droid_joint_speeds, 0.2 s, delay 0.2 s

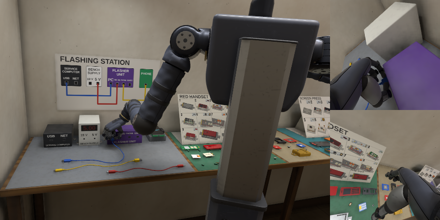R joints 70 44 -76 125 -137 89 -104, 491 -131 1116, 0 0 -100, 100 0 0, 96, tips 15 -12 123, 21 106 124, 4 106 125, -13 107 122, -28 104 102. L joints -9 20 25 90 -14 -91 94, 289 581 833, 3 1 -100, 47 -88 1, 5, tips 18 -32 107, 20 -59 108, 6 -46 63, -10 -43 56, -22 -41 51. Torso joints 851. Base. Camera -783 142 1341, 95 15 -27, 18 -98 8

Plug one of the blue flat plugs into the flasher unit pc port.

[0.00, 0.01, 0.00, 0.02, 0.00, 0.00, 0.00, 0.00, 0.000, 0.000, 0.000, 0.000, 0.000, 0.000, 0.000, 0.000, 0.000, 0.000, 0.000, 0.000, 0.000, 0.000, 0.000, -0.01, 0.00, 0.00, 0.02, 0.00, 0.00, 0.00, 1.00, 0.000, 0.000, 0.000, 0.000, 0.000, 0.000, 0.000, 0.000, 0.000, 0.000, 0.000, 0.000, 0.000, 0.000, 0.000, 0.000, 0.000, 0.000, 0.00]
